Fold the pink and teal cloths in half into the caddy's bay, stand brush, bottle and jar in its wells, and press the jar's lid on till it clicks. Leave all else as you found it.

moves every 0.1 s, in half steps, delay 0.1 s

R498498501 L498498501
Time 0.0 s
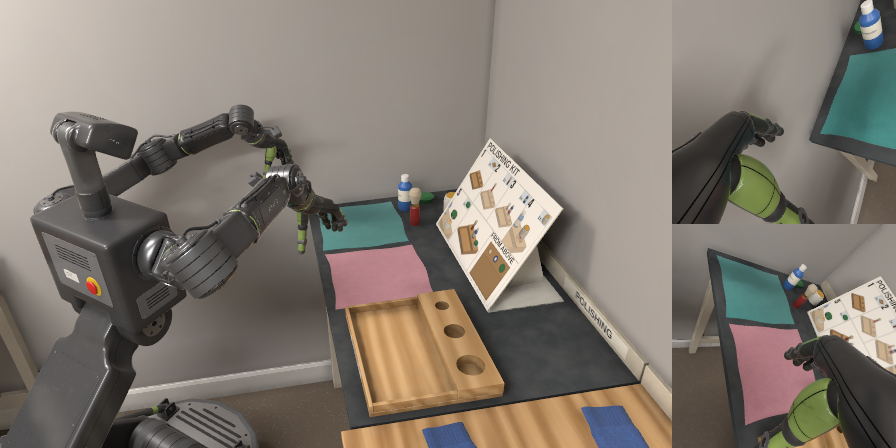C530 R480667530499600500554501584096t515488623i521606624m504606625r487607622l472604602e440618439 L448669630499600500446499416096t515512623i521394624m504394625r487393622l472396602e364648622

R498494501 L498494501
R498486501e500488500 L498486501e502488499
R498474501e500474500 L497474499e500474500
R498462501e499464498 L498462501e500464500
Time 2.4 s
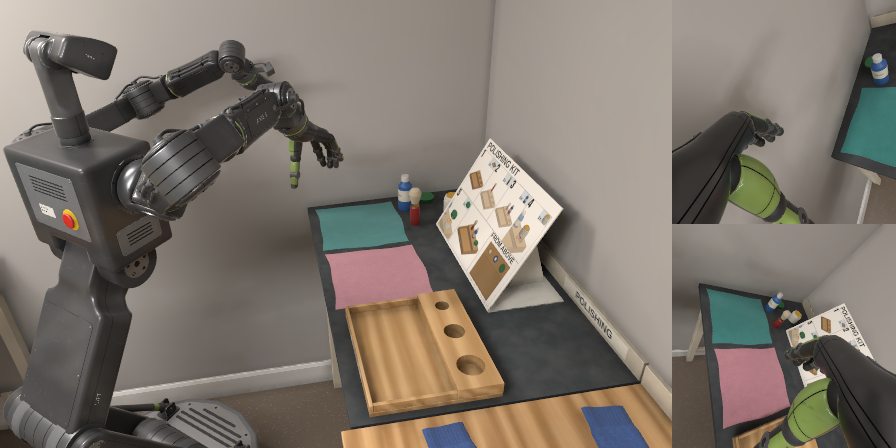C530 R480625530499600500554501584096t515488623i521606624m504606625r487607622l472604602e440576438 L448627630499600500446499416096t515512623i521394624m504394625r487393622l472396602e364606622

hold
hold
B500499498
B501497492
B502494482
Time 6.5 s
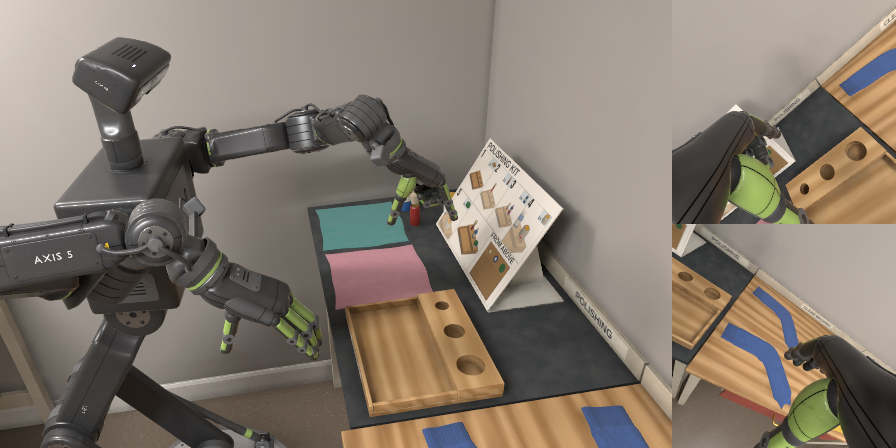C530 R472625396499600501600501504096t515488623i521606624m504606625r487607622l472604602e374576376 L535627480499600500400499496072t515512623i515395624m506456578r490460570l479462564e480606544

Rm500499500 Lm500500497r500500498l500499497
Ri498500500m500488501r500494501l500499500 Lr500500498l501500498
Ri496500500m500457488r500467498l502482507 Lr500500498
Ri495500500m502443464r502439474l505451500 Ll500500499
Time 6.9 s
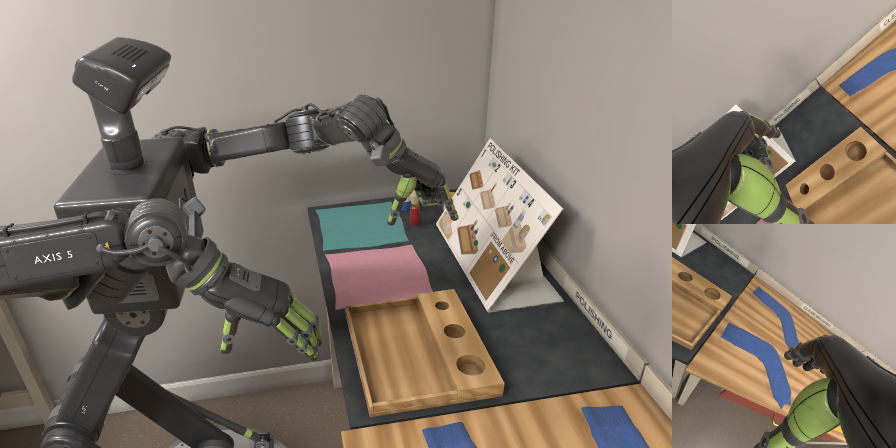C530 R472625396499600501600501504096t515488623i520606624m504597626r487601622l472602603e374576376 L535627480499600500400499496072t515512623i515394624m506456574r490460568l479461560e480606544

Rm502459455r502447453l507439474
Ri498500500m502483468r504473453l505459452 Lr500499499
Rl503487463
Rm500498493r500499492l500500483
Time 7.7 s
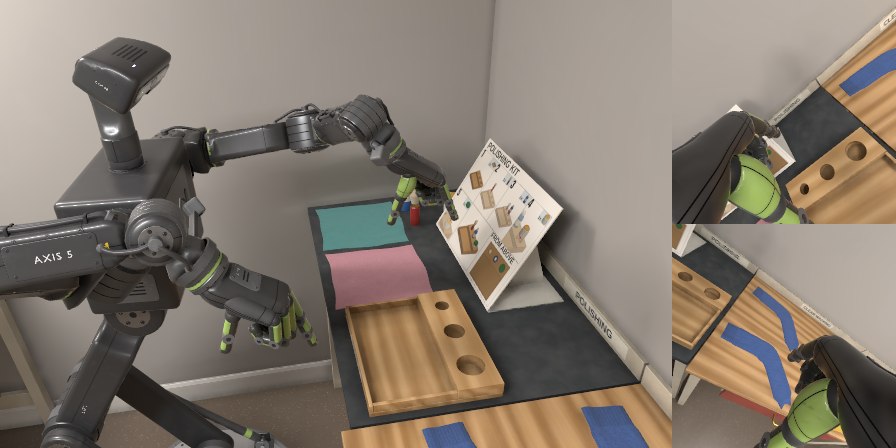C530 R472625396499600501600501504072t515488623i515606624m506543575r490540568l478539560e374576376 L535627480499600500400499496072t515512623i515394624m506456574r490460566l478461560e480606545

L500518511495506504500e503526509
L502526516491506505500e504544516
Rr500501499 L502534525490508508500e503556520
L503542531488510509500e499564528
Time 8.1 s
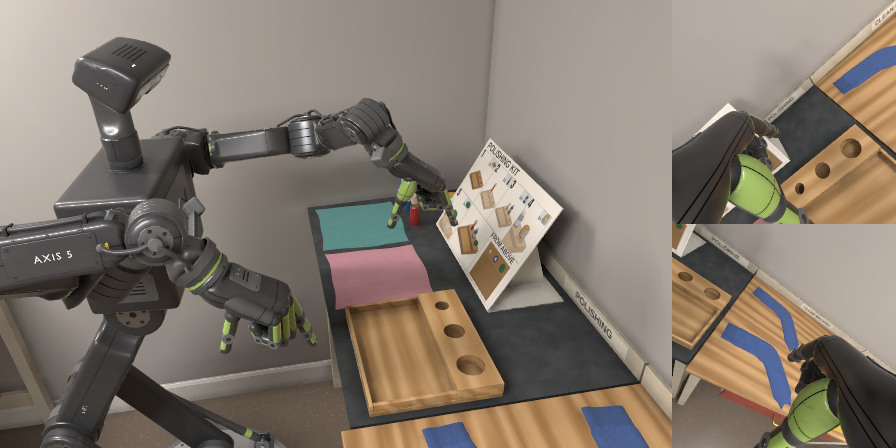C530 R472625396499600501600501504072t515488623i515606624m506543574r490540567l479539560e374576376 L535631482496600496400496500072t515512623i515394624m506456574r490460566l478461560e481611547

L505546537488510507500e495568534
L504552547485508505500e490578538
L506558557484508504500e481590543
L504566571484506504500e473594544
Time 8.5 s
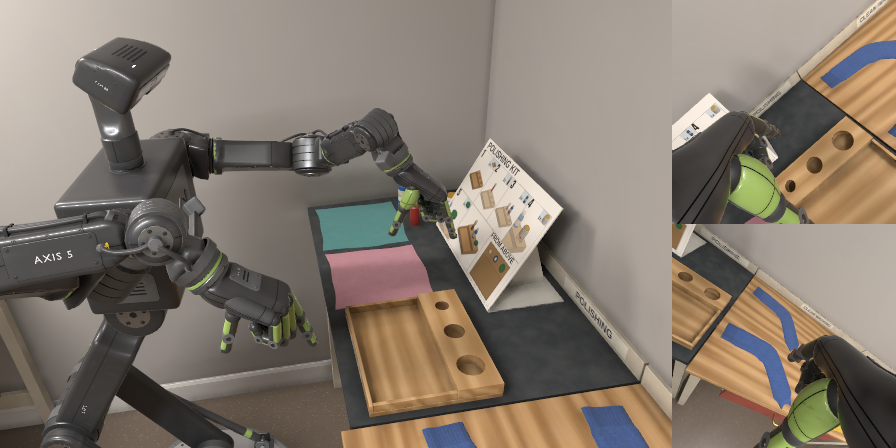C530 R472625396499600501600501504072t515488623i515606624m506543574r490540566l479539560e374576376 L537643491490598486401491508072t515512623i515394624m506456574r490460566l478461560e478632557

L503568584486502503500e464594547
L500572596489498500500e454594549
L497576605493496498500e445592547
L489576612496494495500e437584548
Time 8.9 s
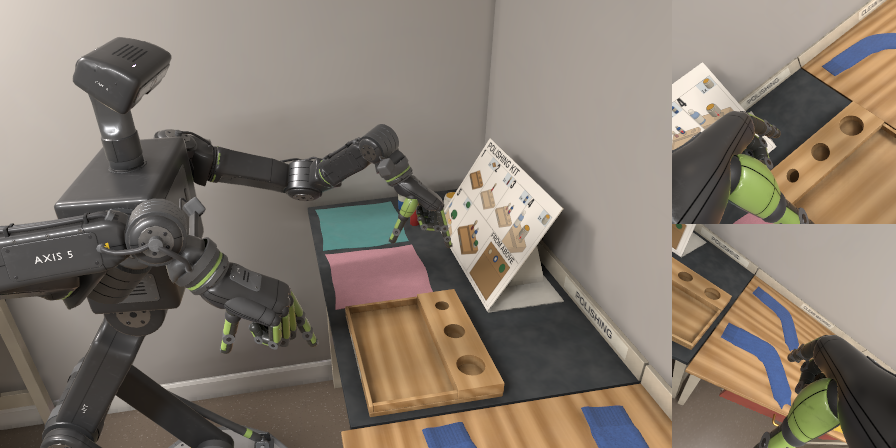C530 R472625396499600501600501504072t515488623i515606624m506543574r490540566l479539560e374577376 L537659509489597477401491510072t515512623i515394624m506456574r490460566l478461560e468653568

L484576621501492496500e428578549
L475572626505490496500e425568546
L469568626509490495500e423558545
L464560624513490495500e424548542
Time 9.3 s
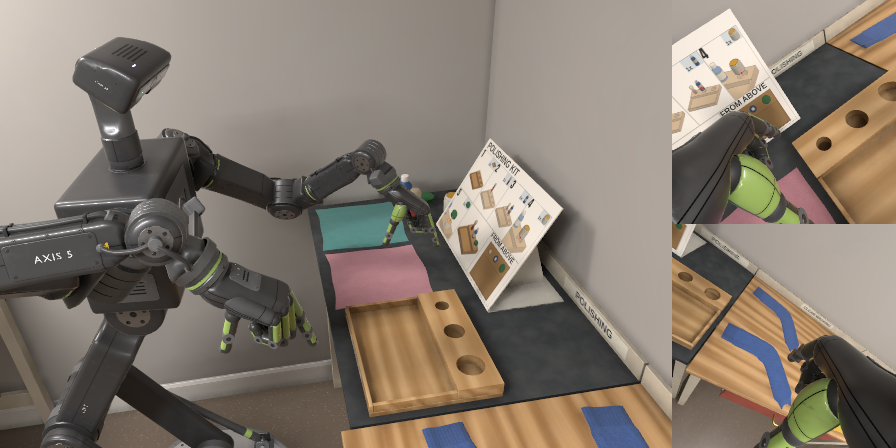C530 R472624396499600501600501504072t515488623i515606624m506543574r490540566l479539560e374576376 L533676536494597477400495504072t515512623i515394624m506456574r490460566l478461560e452668579

L459552617516490496500e426538537
L458544609518492496500e429530534
L458534596518494496500e437522531
L461524582516494498500e446516526
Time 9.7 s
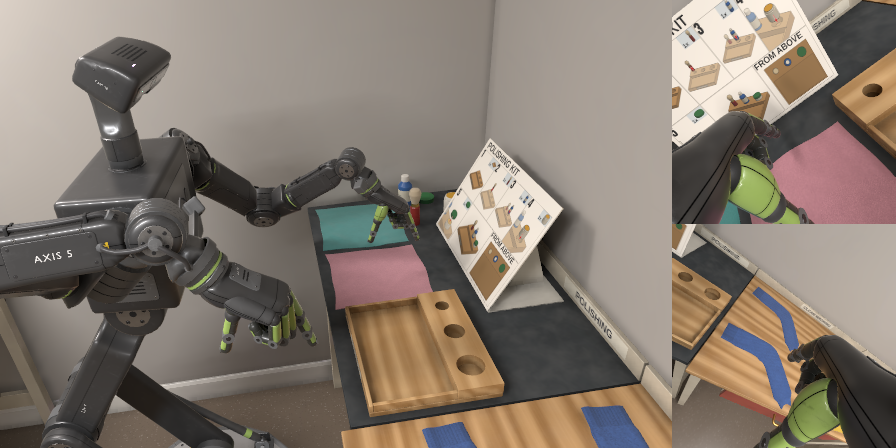C530 R472624396499600501600501504072t515488623i515606624m506543574r490540566l479539560e374576375 L525687561499599489400499497072t515512623i515394624m506456574r490460566l478461560e436675586

L467518567515494499500e456510520
L472512553511496500500e466506517
L481508537509498501500e476504511
L490504519
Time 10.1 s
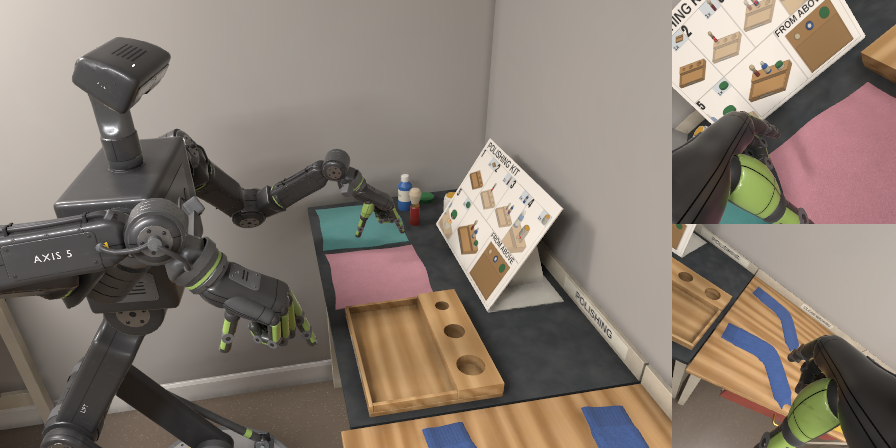C530 R472624396499600501600501504072t515488623i515606624m506543574r490540566l479539560e374577375 L518690575500600498400500493072t515512623i515394624m506456574r490460566l478461560e428677590

L496500506
hold
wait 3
R502500499
R508504497502500499500e509510488
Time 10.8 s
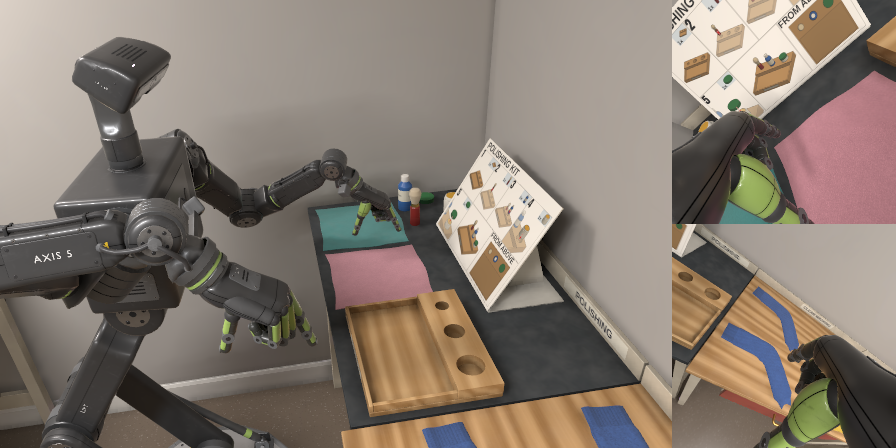C530 R472624396499600501600501504072t515488623i515606624m506543574r490540566l479539560e374576375 L517691576500600500400500493072t515512623i515394624m506456574r490460566l478461560e428677590

R511508496504502501500e515518482
R515510495506502500500e519522481
R519514493506502500500e522526477
R523518494506502500500e527530473
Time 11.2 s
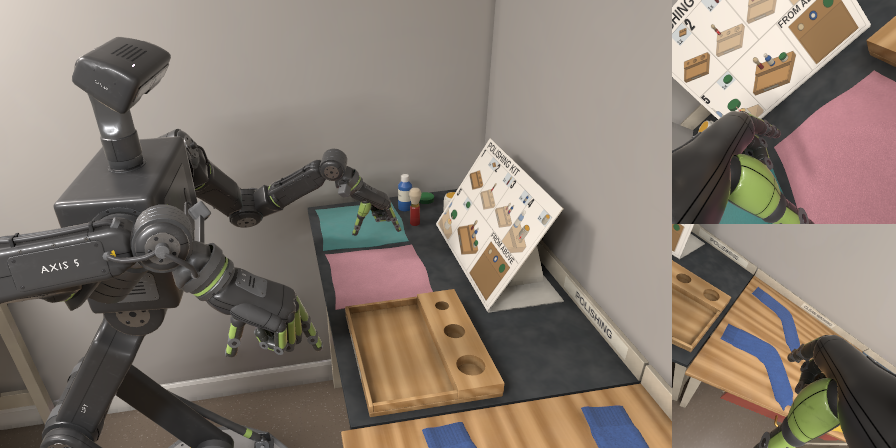C530 R475627395499600504600501503072t515488623i515606624m506543574r490540566l479539560e378581371 L517691576500600500400500493072t515512623i515394624m506456574r490460566l478461560e428677590

R528522494508502499500e532534471
R531526493509502501500e536540470
R535530496509504501500e540544471
R538536499510504503500e549552470
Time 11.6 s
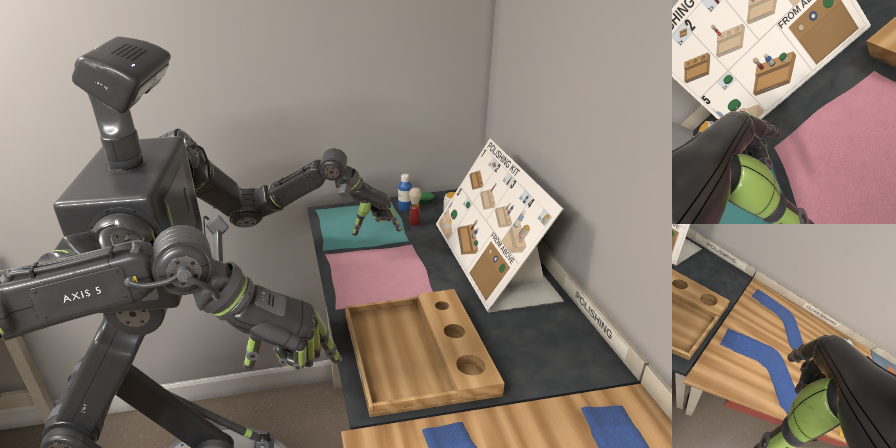C530 R481632394499599511600501501072t515488623i515606624m506543574r490540566l479539560e386590364 L517691576500600500400500493072t515512623i515394624m506456574r490460566l478461560e428677590

R544540503510504503500e554552472
R548546508510504503500e559558475
R550552514510504505500e565562479
R554556519510504505500e567562484
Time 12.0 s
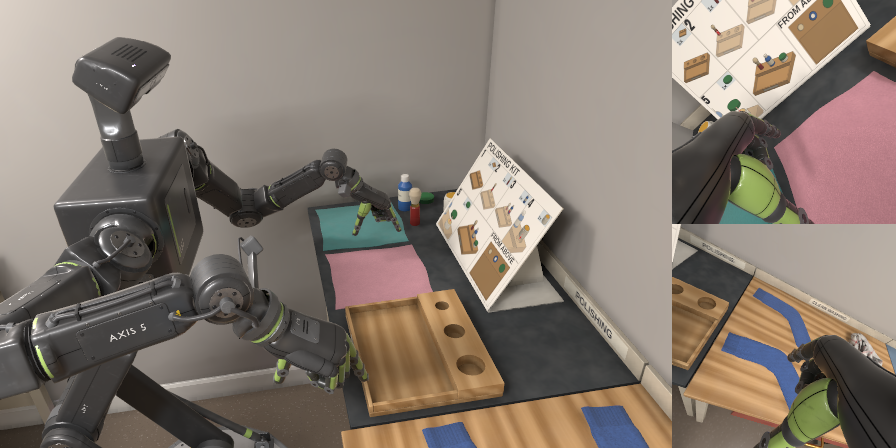C530 R491642395496598519600504499072t515488623i515606624m506543574r490540566l479539560e399603359 L517691576500600500400500493072t515512623i515394624m506456574r490460566l478461560e428676590

R555560529510504505500e572570489
R556562537509502507500
R557566547507502508500
R557570558507502508500
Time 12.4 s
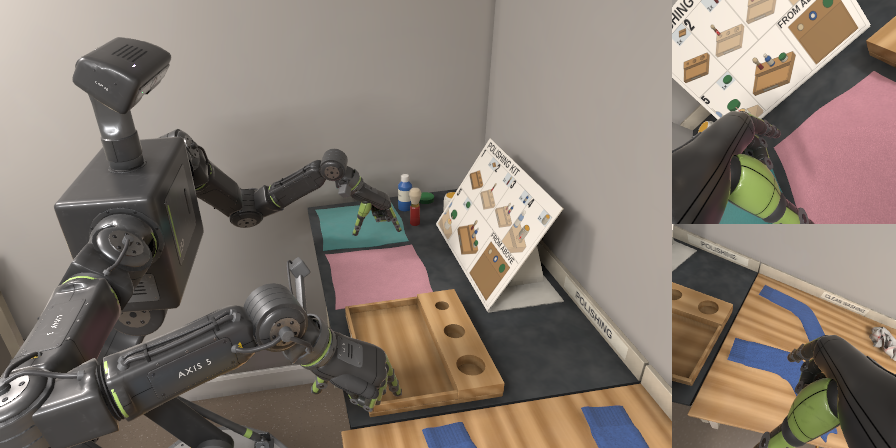C530 R504656402491596527599510497072t515488623i515606624m506543574r490540566l479539560e417618358 L517691576500600500400500493072t515512623i515394624m506456574r490460566l478461560e428677590

R556568567505502507500e585566525
R553568577502502506500
R551566588502500506500
R545564596500500506500
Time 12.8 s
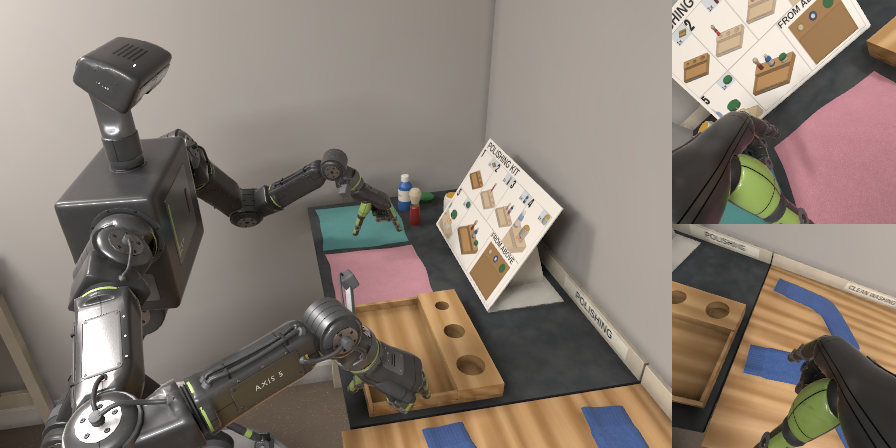C530 R516672418486594530599516497072t515488623i515606624m506543574r490540566l479539560e435633366 L517691576500600500400500493072t515512623i515394624m506456574r490460566l478461560e428677590

R542558604498498505500
R536554610498498505500
R531548616497498503500
R524542621494498500500
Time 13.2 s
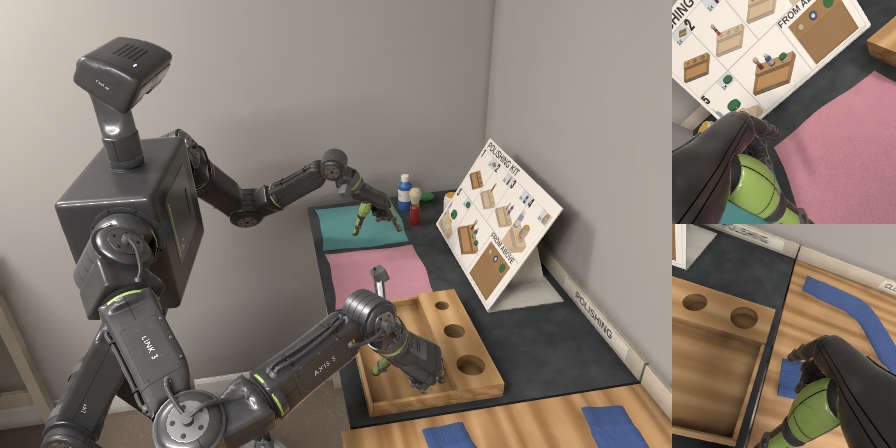C530 R525685441480594529598521498072t515488623i515606624m506543574r490540566l479539560e453645381 L517691576500600500400500493072t515512623i515394624m506456574r490460566l478461560e428677590

R517536624493496498500
R512530623495496498500
R507522621494496496500
R500516619494496494500
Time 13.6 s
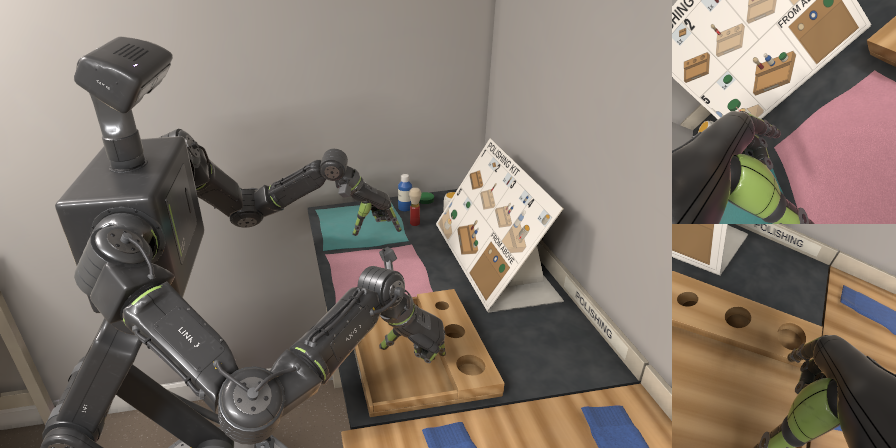C530 R529693468480595524598521500072t515488623i515606624m506543574r490540566l479539560e466652400 L517691576500600500400500493072t515512623i515394624m506456574r490460566l478461560e428677590

R495510617494496494500
R493504611493496492500
R489500606494496489500
R485496599496496489500e520500578
